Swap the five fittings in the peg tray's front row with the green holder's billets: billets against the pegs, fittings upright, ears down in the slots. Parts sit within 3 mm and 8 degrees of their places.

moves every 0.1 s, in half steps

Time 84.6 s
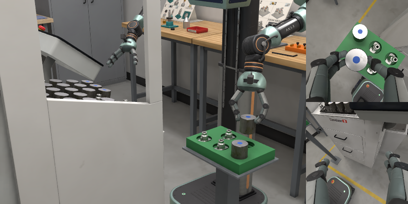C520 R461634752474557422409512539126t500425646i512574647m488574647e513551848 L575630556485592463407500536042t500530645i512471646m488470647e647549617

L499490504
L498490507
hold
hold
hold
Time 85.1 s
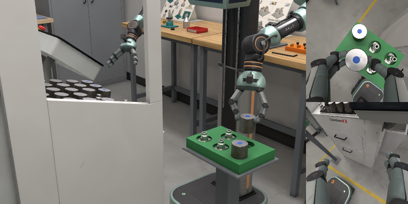C520 R461634752474557422409512539126t500425646i512574647m488574647e513551848 L575630556485592463407500536042t500530645i512471646m488470647e647548616

L487488512496510501500
L469484522494520502500
L444478535494526502500
L425474542494526502500
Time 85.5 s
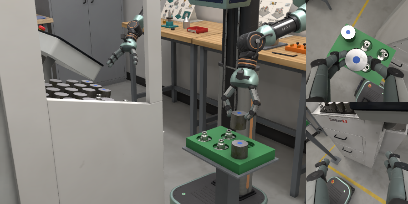C520 R461634752474557422409512539126t500425646i512574647m488574647e513551848 L566628561479590462413500549042t500530645i512471646m488470647e647551617

L413470551494526502500
L406468555494526502500
L407468557494526502500
L405468557495526504500
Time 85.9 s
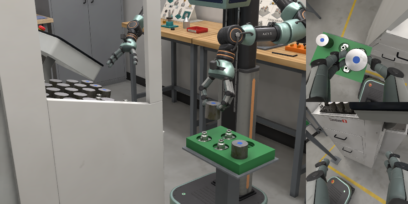C520 R461634752474557422409512539126t500425646i512574647m488574647e513551848 L547623572471589464424502565042t500530645i512471646m488470647e638570624

L408468554495524504500
L406468555494526502500
L406470555496526501500
L406470555496526501500
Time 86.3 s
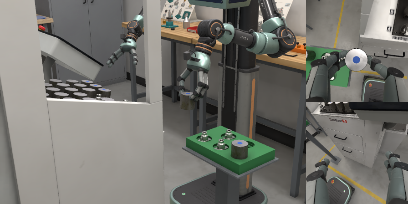C520 R461634752474557422409512539126t500425646i512574647m488574647e513551848 L527618583464587467437503578042t500530645i512471646m488470647e620587634

L405470557495526504500
L408474554495524504500
L406476555495524504500
L407476552494524502500
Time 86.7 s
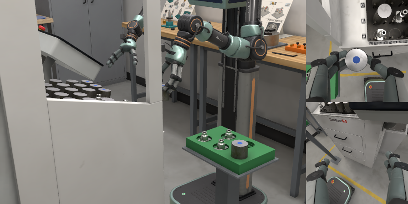C520 R461634752474557422409512540126t500425646i512574647m488574647e513551848 L506614594457585471452505588042t500530645i512471646m488470647e597596646

L406478555494526502500
L404480555495526504500
L406482555495526504500
L407484550495526504500
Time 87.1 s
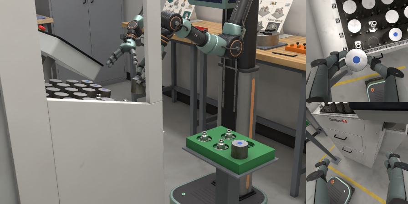C520 R461634752474557422409512539126t500425646i512574647m488574647e513551848 L485611605451584477470508595042t500530645i512471646m488470647e577595658

L406490549495526504500
L409500545494524502500
L426518532496522501500
L446536515497518503500
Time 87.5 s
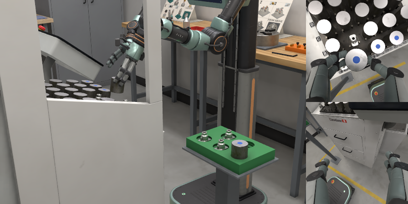C520 R461635752474557422409512539126t500425646i512574647m488574647e513551848 L467614614447583483486511598042t500530645i512471646m488470647e563590665

L469546501499510503500
L486544494499504503500
L497536490
L500530494
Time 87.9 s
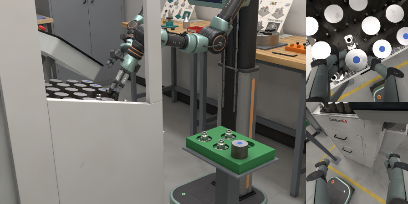C520 R461634752474557422409512539126t500425646i512574647m488574647e513551848 L462624613445582485489511599042t500530645i512471646m488470647e561589663

L508522499
L514514504
L513508508
L509504510
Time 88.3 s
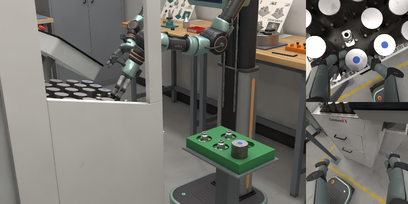C520 R461634752474557422409512539126t500425646i512574647m488574647e513551848 L463629613445582484489512599042t500529645i512471646m488470647e563590664

hold
hold
hold
L504500505t500477492i500519495m500521494
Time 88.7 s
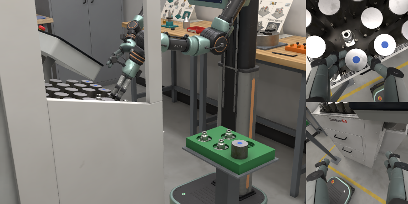C520 R461634752474557422409512539126t500425646i512574647m488574647e513551848 L463629613445582484489512599042t500529645i512470646m488469647e563591665

L504498505502500499500t500492498i500507499m500507499
Lt500501500i500499500m500499500
Lt500502500i500498500m500498500
L503498503t500503500i500498500m500498500
